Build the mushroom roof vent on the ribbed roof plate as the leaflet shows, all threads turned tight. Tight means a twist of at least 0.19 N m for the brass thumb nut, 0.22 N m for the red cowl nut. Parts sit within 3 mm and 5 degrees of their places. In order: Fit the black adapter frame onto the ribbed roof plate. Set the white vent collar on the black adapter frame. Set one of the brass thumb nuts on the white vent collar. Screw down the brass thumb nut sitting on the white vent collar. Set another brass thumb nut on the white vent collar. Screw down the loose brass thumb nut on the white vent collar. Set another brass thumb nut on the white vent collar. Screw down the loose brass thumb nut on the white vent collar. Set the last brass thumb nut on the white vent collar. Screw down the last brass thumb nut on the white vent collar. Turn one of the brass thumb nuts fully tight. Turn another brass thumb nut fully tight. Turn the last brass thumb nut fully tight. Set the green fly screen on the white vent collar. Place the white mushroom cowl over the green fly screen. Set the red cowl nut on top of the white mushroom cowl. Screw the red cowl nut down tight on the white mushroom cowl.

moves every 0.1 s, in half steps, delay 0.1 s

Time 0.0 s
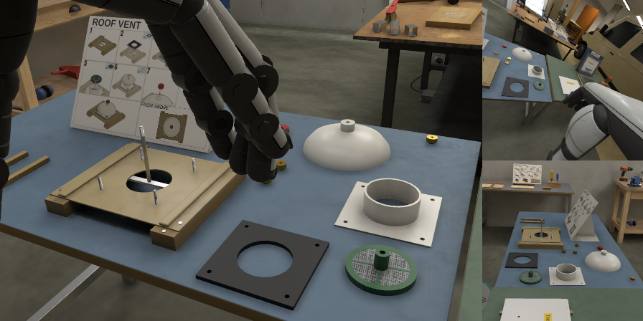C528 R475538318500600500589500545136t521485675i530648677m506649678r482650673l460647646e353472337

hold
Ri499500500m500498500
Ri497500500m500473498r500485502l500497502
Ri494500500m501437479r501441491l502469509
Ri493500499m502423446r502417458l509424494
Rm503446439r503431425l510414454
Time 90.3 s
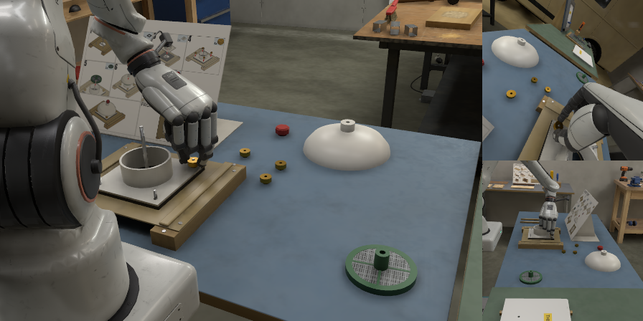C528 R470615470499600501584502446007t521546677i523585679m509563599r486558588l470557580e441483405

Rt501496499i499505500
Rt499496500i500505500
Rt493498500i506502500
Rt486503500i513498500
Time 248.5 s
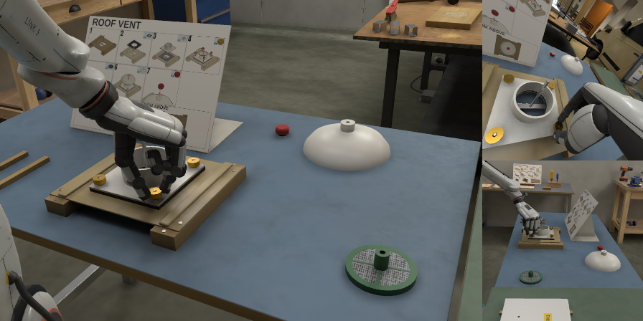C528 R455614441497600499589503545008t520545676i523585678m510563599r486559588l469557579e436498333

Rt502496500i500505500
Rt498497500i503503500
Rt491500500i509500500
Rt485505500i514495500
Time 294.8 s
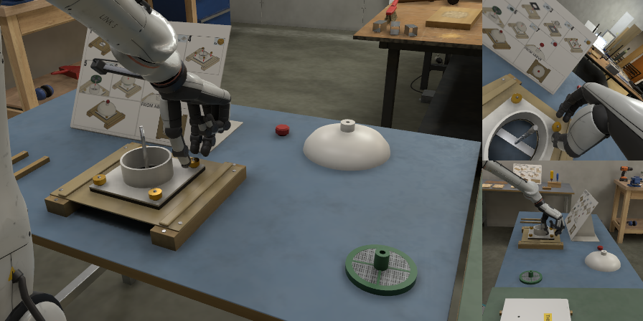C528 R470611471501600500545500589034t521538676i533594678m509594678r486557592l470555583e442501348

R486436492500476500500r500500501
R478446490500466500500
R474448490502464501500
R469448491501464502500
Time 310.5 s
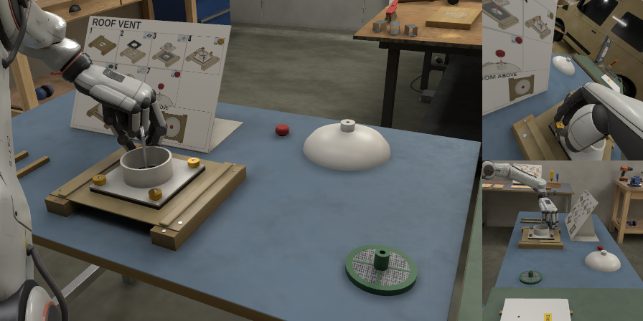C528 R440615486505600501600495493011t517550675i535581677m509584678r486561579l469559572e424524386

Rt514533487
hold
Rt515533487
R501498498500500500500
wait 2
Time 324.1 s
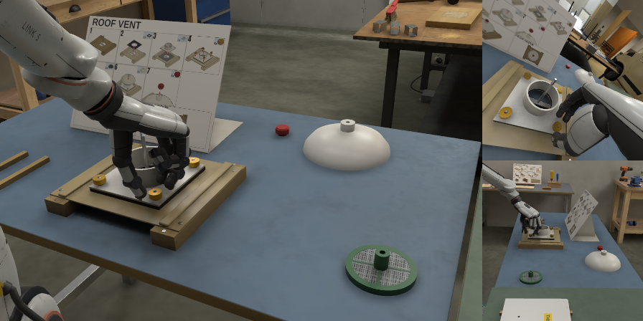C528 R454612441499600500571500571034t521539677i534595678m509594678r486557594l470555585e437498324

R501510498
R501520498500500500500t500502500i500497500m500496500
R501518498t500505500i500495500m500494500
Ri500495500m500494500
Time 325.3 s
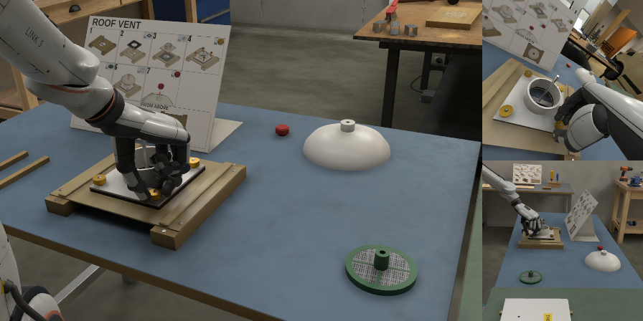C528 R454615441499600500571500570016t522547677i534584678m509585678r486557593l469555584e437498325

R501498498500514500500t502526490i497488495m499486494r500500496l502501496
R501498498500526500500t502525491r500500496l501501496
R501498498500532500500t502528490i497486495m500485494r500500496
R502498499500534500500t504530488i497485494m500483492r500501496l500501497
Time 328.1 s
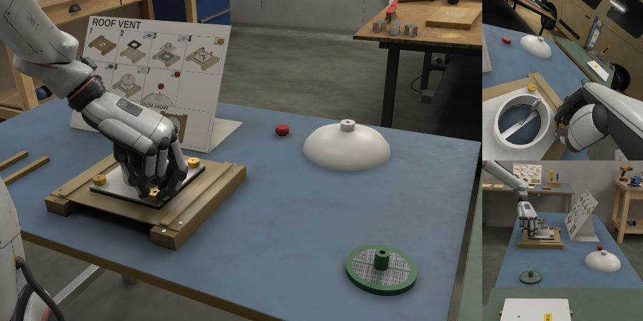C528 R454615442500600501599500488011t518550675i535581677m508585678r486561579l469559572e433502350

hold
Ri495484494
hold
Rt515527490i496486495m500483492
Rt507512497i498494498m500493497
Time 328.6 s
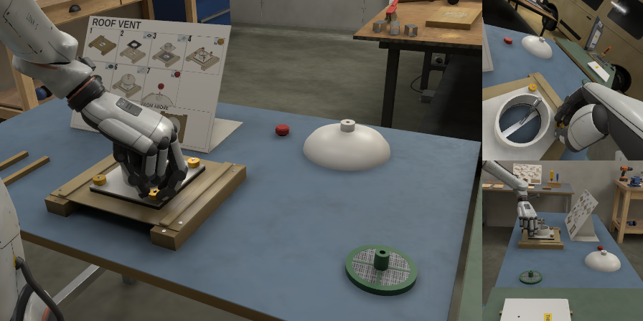C528 R454615442500600500599500490011t519551675i534582677m508585678r486561579l469559572e433502350

Rt500499500i501500500m499500500
Ri500501500m500501500
Rt501499500i500502500m500501500
hold
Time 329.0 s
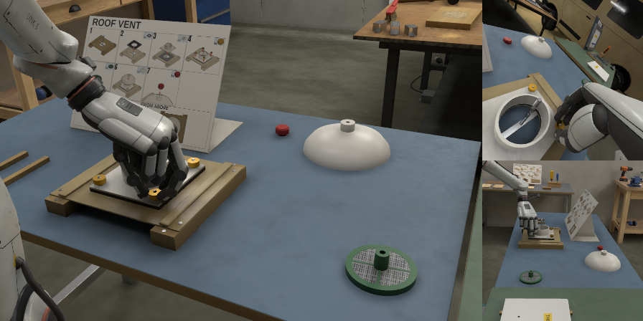C528 R454615442500600500599500489015t518548676i535583678m508587679r486561579l469559572e433502350

Rt501499499i500501499m500501499
R503496497500502500500t502493500i500508500m500507499r500498503l501498503
R504494495t503490500i500511500m501509499r500499505l500498505
R503490497500502500500t502492501i499510500m501506500r500495507l501497508
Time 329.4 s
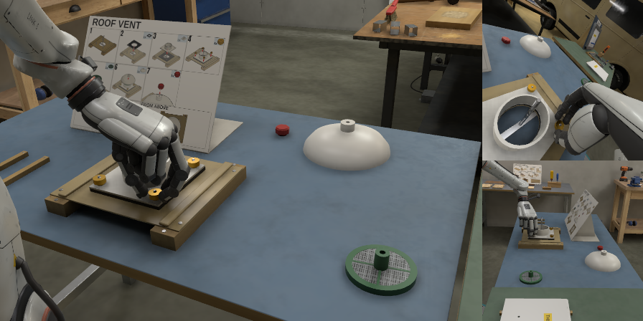C528 R454615442500600500599500488025t520544675i535589677m508591678r486560581l469558574e433502350

R501488498t501497501i499503501r500498508
R501488498r500500505l500500504
R501490498m500499500r500501505l501500502
R501492498i499499500r500500503l501500502
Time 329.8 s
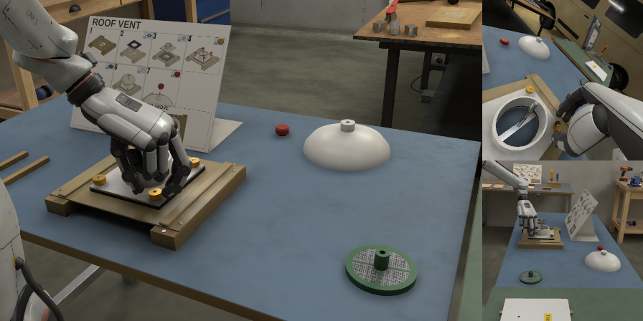C528 R454613441500600500599500487035t521539677i534595678m509595678r486558590l469556581e434502350

Rr500500503l501500502
Rr500500502l500500502
Rl500499502
hold
Rt500496501i500505501m500497498
Rt500482503i498522503m499481485
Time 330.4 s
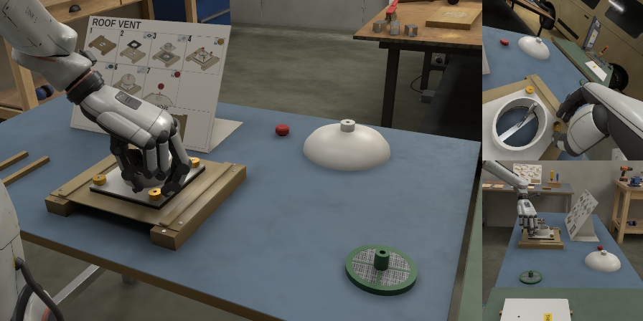C528 R454612441500600500599500487034t521539677i533594678m509594678r486557594l469555585e434502349

Rt501466502i494537502m499470461
Rt501460500i490542498m500474443
Rt500464496i492531495m501487452
Rt500478496i494516496m501500472
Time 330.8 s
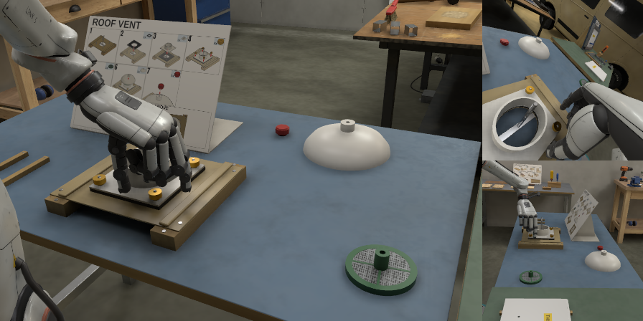C528 R454612441500600500599500487070t522506679i527633681m508563636r486557594l469555585e434502349

Rm501500488
Rm500501494
hold
R503494497t500503501i500491502m500500499
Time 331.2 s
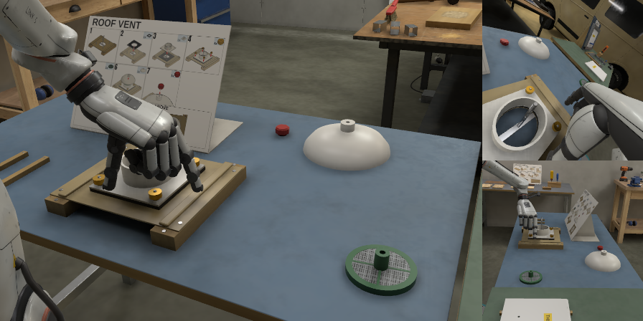C528 R454612441500600500599500487099t521485675i522648676m509562607r486557594l469555585e434502349

R512472493t500508501i500485502
R527450487t500511501i500483501
R553456474t500512500i500487500
R580478460500498500500t500511500i500488500
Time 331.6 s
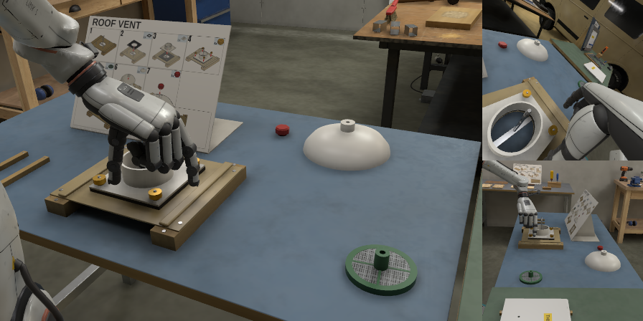C528 R457607440500600500599500487083t522493677i522633678m509562606r486557594l469555585e435501346

R594496454t500512500i500487500
R597500451500498500500t500513500i500487500
R595504450t500512500i500488500
R595504452t500511500i500489500
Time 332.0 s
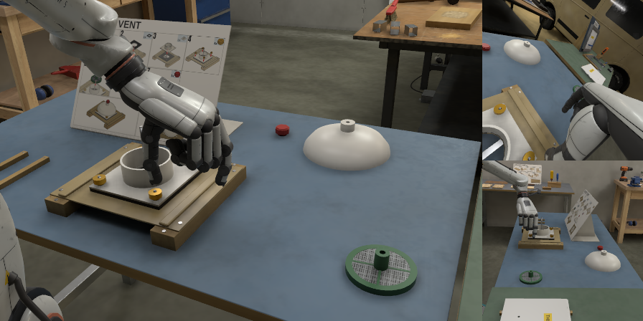C528 R478604430498600500599502489057t522510677i522614678m509562606r486557594l469555585e438498334

R594504454501498498500t500511500i500495500
R597504453t500511500i500496500
R594504454t500499500i500499500
R595506452499500496500t500506500i500489499m500500498r500500499l501501499
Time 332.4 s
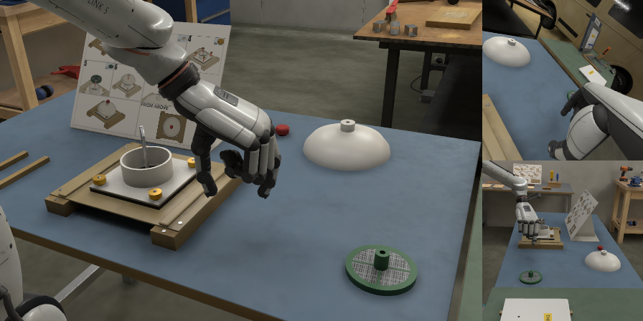C528 R496605422498600501599502490041t522522677i522607678m509562606r486557594l469555585e439498329

R592504453499498496500t499501500i499499500m500500499r500499500l501500500
R594504454t499506500m500500501
R594504454t500503500m500500501r500500501
R594504454501498498500
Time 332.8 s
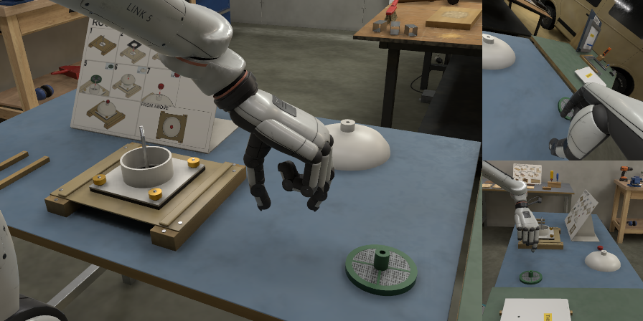C528 R516606413498600500600502491036t521525677i521604678m509562605r486557594l470555585e439498328

R595504452
R592506453
R585510458499500496500
R572516464
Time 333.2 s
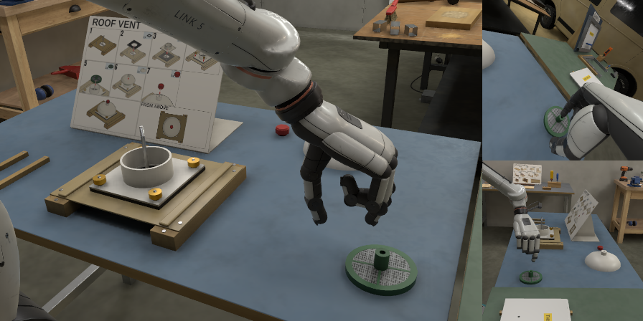C528 R536608403497600500600503493035t521527677i521605678m509562605r486557594l470555585e443498331

R546522478
R522528488
R507518496
hold
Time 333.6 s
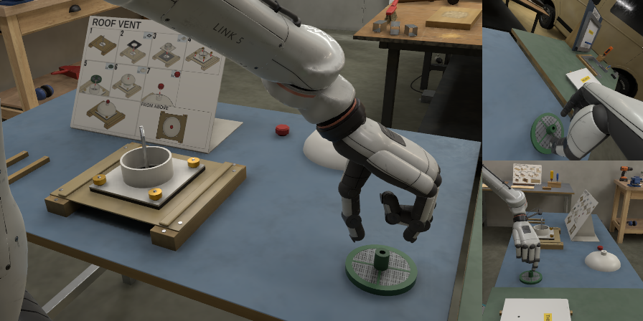C528 R547612398498600500600502493035t521528677i521605678m509562605r486557594l470555585e448499334

R498498499501498498500
hold
R500500500500500500500
hold
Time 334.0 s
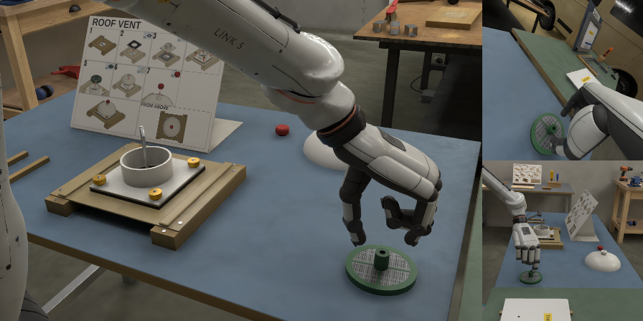C528 R547613398499600500600501494035t521528677i521605678m509562605r486557594l470555585e448499334

R500502500t500503500i500497500
R498518501t500505500i500495500
R498536501t500505500i500495500
R498540501t500505500i500495500
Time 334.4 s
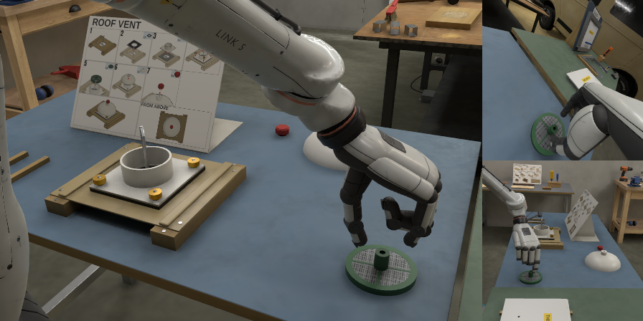C528 R547615398499600500600501494031t521530677i521603678m509562605r486557594l470555585e449499335

R498532499501502498500t500504500i500495500
R498518499t500501500i500499500
Rt500505499i500495499m500500499r500500498l500500499
Rt500502500i500498500m500500501r499500500l500501500
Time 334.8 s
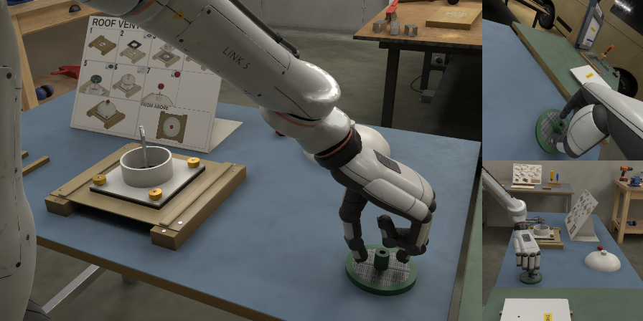C528 R547622399500600500600500493024t522535677i522598678m509561605r486557594l470555585e451500338

Rt500503499i500497499m500501500r500500499l500500499
Rt500506499i500493499m500500497r500501497l500501497
Rt500503500i500496500m500500501r500500501l500500501
Rm500500501l500500501
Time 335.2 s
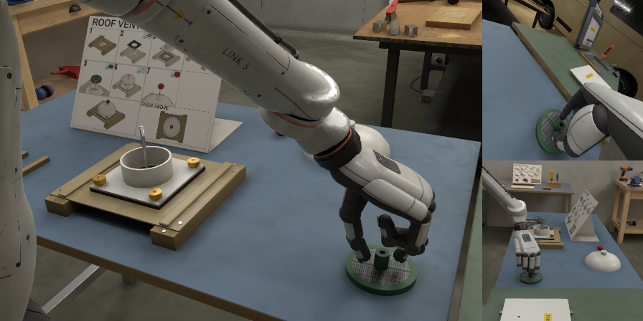C528 R547622399500600500600500493015t522540676i522592677m509562603r486558592l470556583e451500338

Rt499501501i499498501r500500502
Rt500503500i500497500
Rt500504500i500495500
Rt500504500i501495500
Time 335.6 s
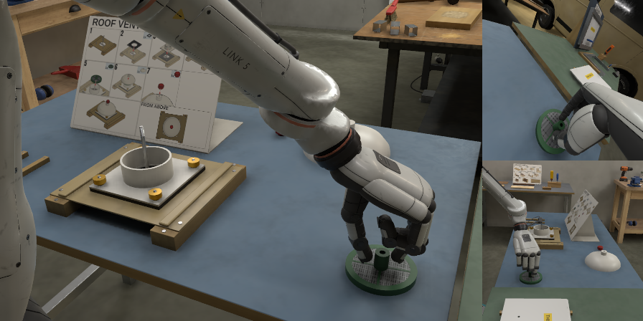C528 R547622399500600500600500493012t522543676i522590678m509562605r486557594l469556584e451500338

Ri500496500
Rt499503500i500495500
Rt500504500i500495500
Rt500501500i500499500
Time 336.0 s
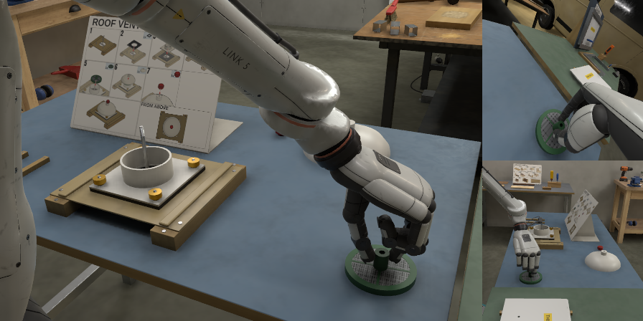C528 R547622399500600500600500493007t521546677i522585678m509562605r486557594l469556584e451500338

Rt501506498i501494498m500500499r500500498l501500499
Rt501512497i502489496m500499495r500500496l501501496
Rt501515496i502486495r500500496
Rt501514496m500500495r500500496l501501496
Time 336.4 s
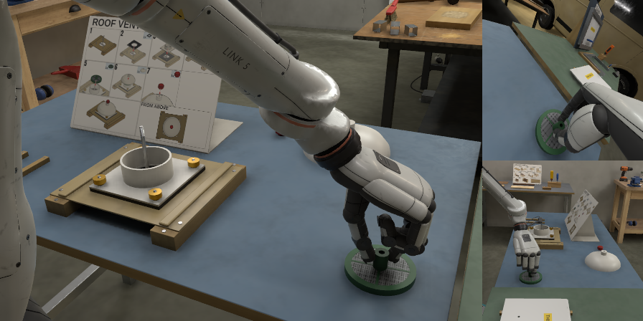C528 R547622399500600500600500493004t521547676i522584678m509561602r486557591l470556582e451500338

Rt501515496i502486496m500500495r500500496l501501497
Rr500500496l501501497
Rm500500496r500501496l500501497
Rm500500496r500501496l500500497
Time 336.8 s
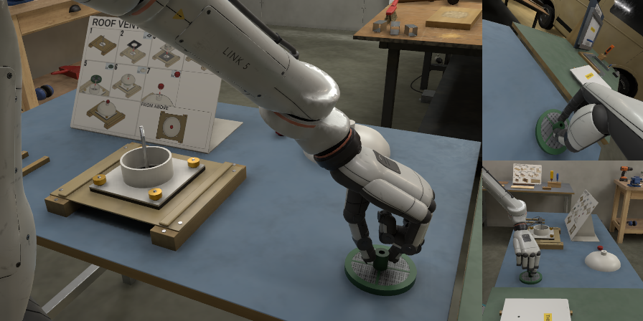C528 R547622399500600500600500493004t521547677i522583678m509562597r486557586l470558578e451500338

Rm500500496r499501496l500501497
Rm500500496r499501496l500501497
hold
Rm500501497r500502498l500501498
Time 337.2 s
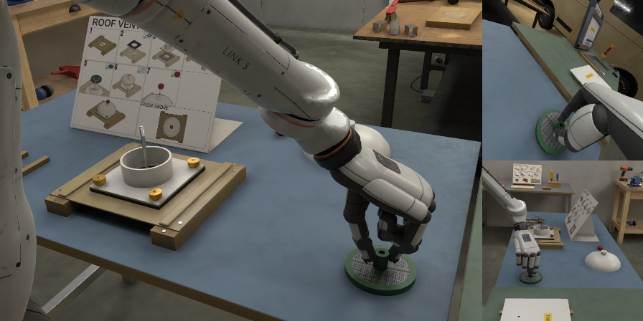C528 R547622399500600500600500493004t521547677i522583678m510562592r486559581l469559574e451500338

hold
Rm500502498r500502499
hold
R494482500
R488452505
R477428514
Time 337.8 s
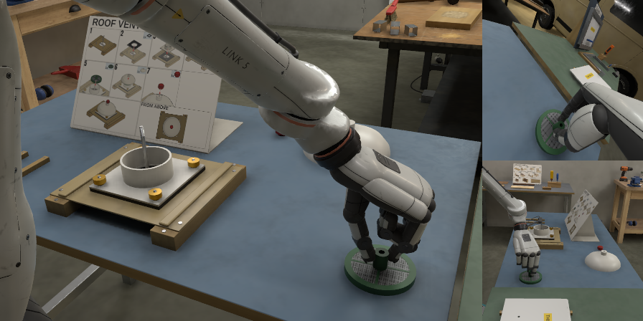C528 R547621399500600500600500493005t521547677i522584678m510564589r486561580l469560572e451500337

R461418526
R446418535
R440420541
R438422543
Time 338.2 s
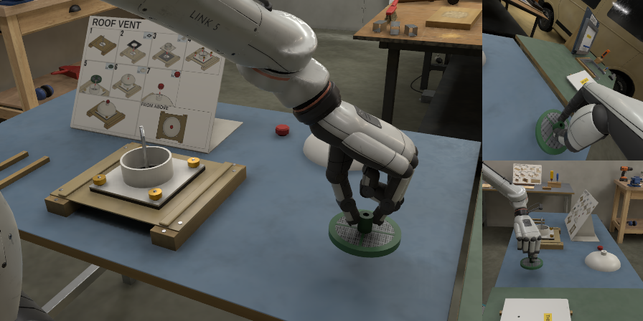C528 R539605404501600500600499492005t521548677i522584678m510564589r486561580l469560572e443498331

R439424541
R439424541
R439422541499498502500
R438428543
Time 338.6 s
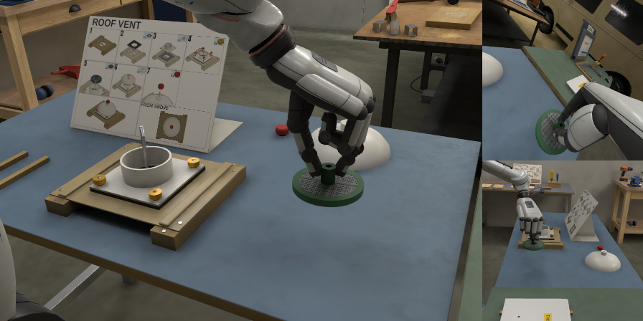C528 R526588413501600500600499492005t521548677i522584678m510564589r486561580l469560572e438498326

R433432545
R425446551
R420464554
R415480557
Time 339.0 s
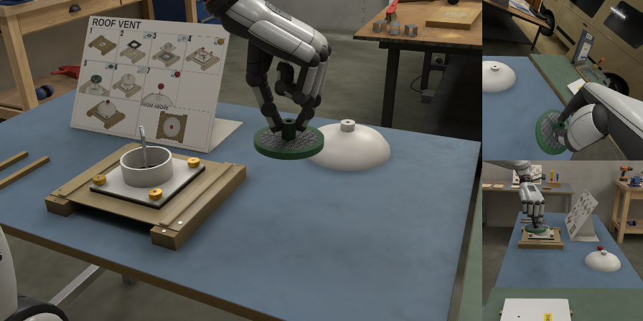C528 R511574422501600500600499493005t521548677i522584678m510564589r486561580l469560572e437498325

R415492559
R413500558
R413504558
R413506558
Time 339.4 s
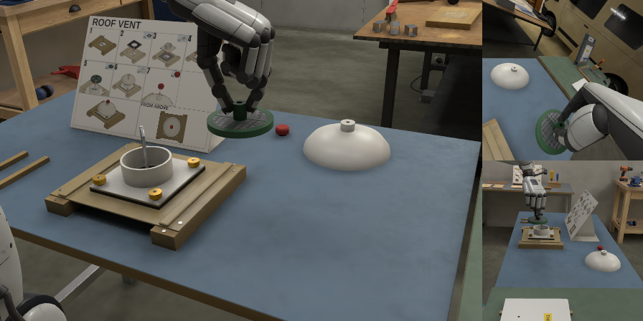C528 R492572434501600500600499493005t521548677i522584678m510564589r486561580l469560572e438498331

R412510560
R415514559
R415516557
R415518557
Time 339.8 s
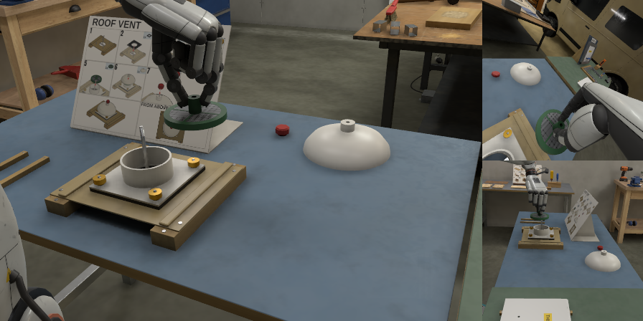C528 R474573447501600500600499493005t521548677i522584678m510564589r486561580l469560572e437500342

R415520557
R420522554
R428526548
R447528533
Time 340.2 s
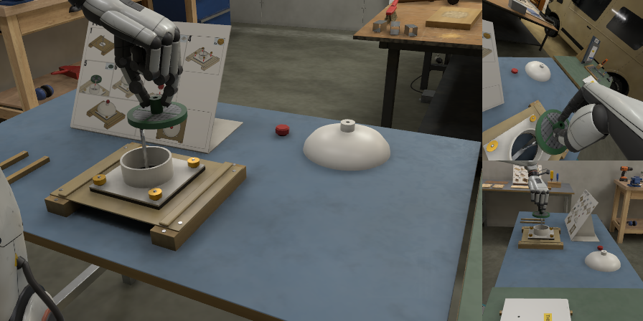C528 R455578459501600499600499493005t521548677i522584678m510564589r486561580l469560572e434503355

R472530517
R490524506
hold
hold
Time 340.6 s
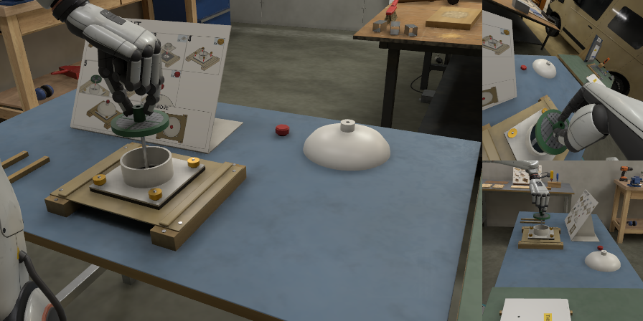C528 R448584464500600499600500493005t521548677i522584678m510564589r486561580l469560572e431506361

hold
hold
hold
R503496497
hold
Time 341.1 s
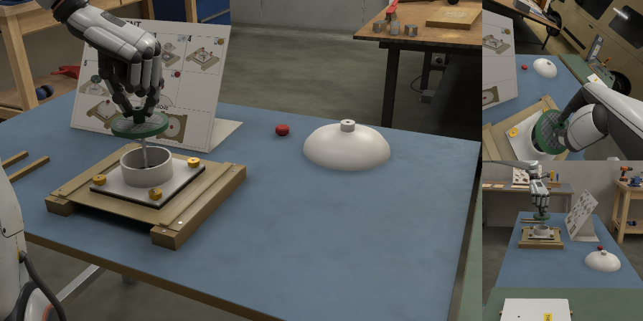C528 R448584464500600500600500493005t521548677i522584678m510564589r486561580l469560572e431506360

R503498497
hold
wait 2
R501500498501500498500
R501502496499500496500
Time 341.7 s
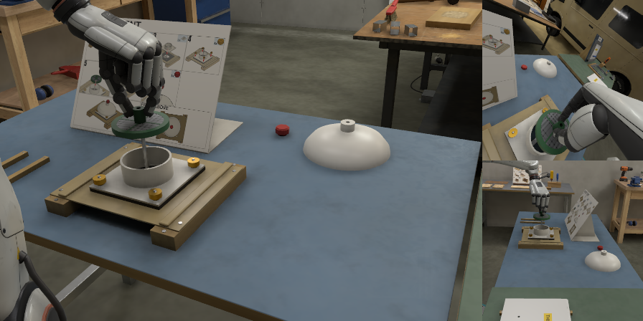C528 R448584464500600500600500493005t521548677i522584678m510564589r486561580l469560572e431506360

R499504496
R499504498
R501506498
R501508496
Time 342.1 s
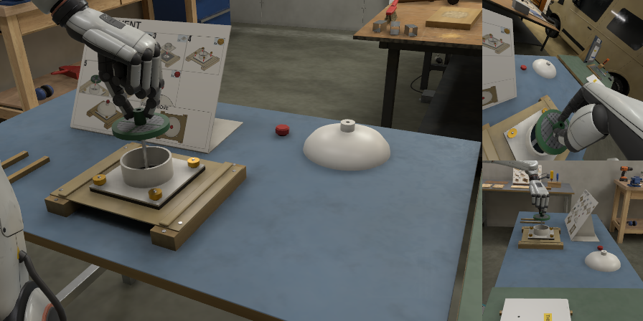C528 R448585464502600499600498493005t521548677i522584678m510564589r486561580l469560572e431506361

R501510496
R501508498
R502508499
R503510497
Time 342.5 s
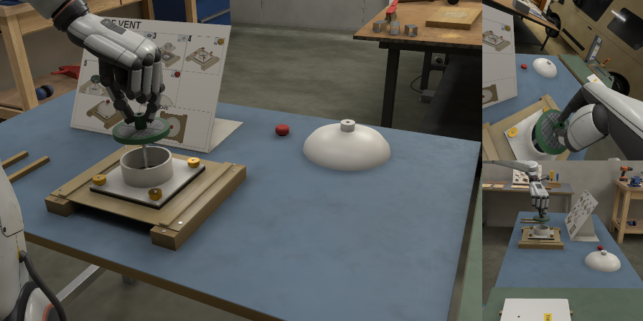C528 R448587464502600499600498493005t521548677i522584678m510564589r486561580l469560572e431506361

R501510496
R501508498
R501508498
R501510498
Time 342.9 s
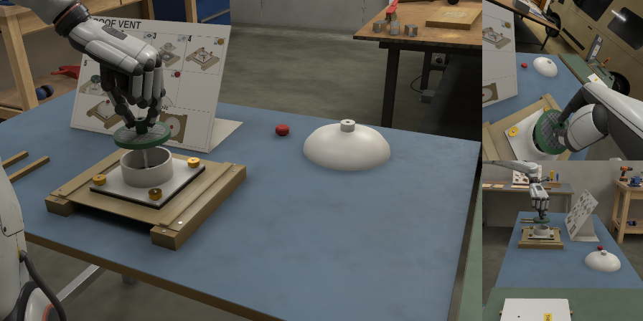C528 R448590464502600499600498493005t521548677i522584678m510564589r486561580l469560572e431506362

R501510496
R501508496
R501508498
R501508498
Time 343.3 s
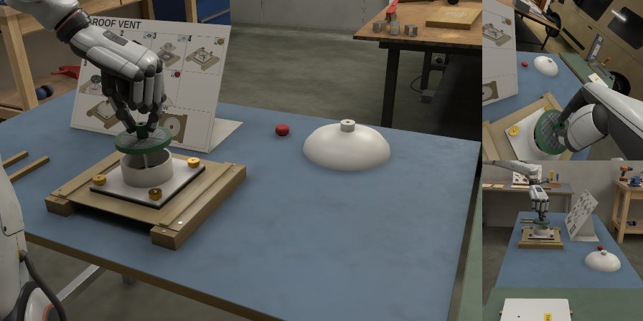C528 R448592464502600499600498493005t521548677i522584678m510564589r486561580l469560572e431507362

R501510498
R501508496
R501508496
R501508498
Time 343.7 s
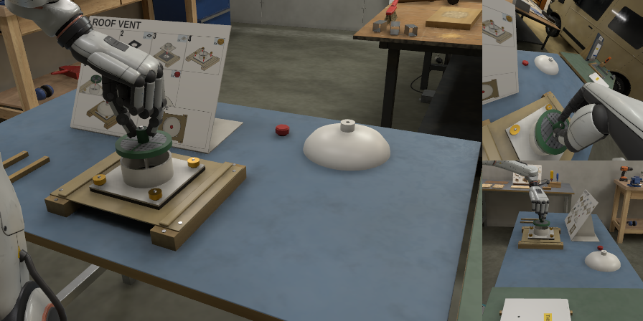C528 R448595464502600499600498493005t521548677i522584678m510564589r486561580l469560572e431507363

R501510498
R501510498
R501508496
R501508496
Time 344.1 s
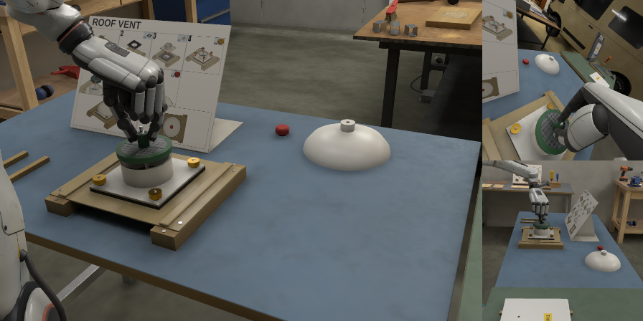C528 R448597464502600499600498493005t521548677i522584678m510564589r486561580l469560572e430507363

R501508498
R501508498
R501508498
R501510498
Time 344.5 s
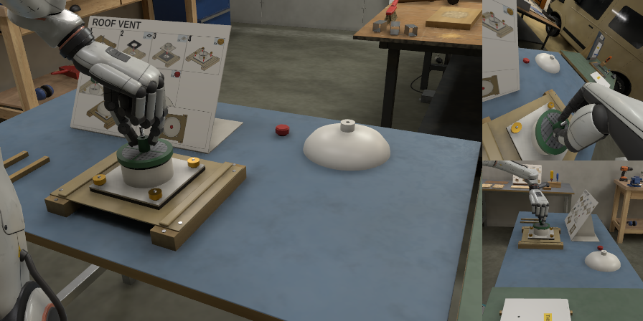C528 R448599464502600499600498493005t521548677i522584678m510564589r486561580l469560572e430507364

R501510498
R501508496t502511497i502489496
R501504496t501504499i501496499
Rt500499500i500501500
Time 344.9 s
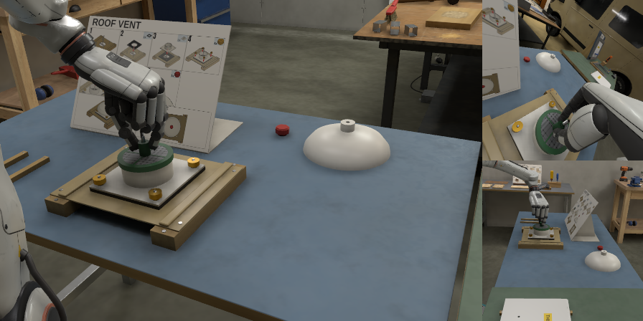C528 R448602464502600499600498493005t522547677i522584678m510564589r486561580l469560572e430508364

Rt499499500
Rt499498500i499502500
Rt500498500i500502500
Rt500496500i499505500m500499502r500499502l500499502
